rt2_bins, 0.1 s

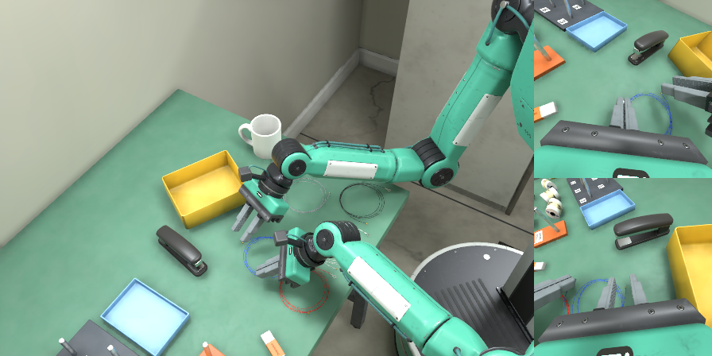R 719 -181 48, 66 25 -71, 35 -94 0, 26. L 699 -71 43, 69 -26 -68, -35 -94 0, 1. Camera 785 484 1053, -13 -62 -78, -96 27 -6

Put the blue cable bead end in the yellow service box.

0 128 128 125 129 128 126 195 128 128 128 128 128 128 255
